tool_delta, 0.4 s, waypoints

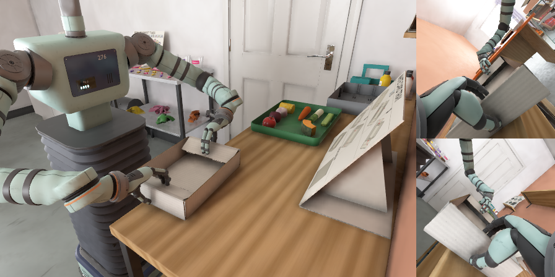R -153 415 532, 32 89 33, 61 -46 64, 49, tips 13 9 105, 18 71 106, 3 71 105. L -16 416 735, -19 89 -41, 37 46 81, 49, tips 12 -8 105, 18 -69 106, 3 -70 105. Base. Camera 1315, -2 45 89, 100 4 0

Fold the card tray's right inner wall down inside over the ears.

R500492506519500500502t500498500i499500499m500499500 L501511504481500500502t500501500i500499500m500499500 B500501500
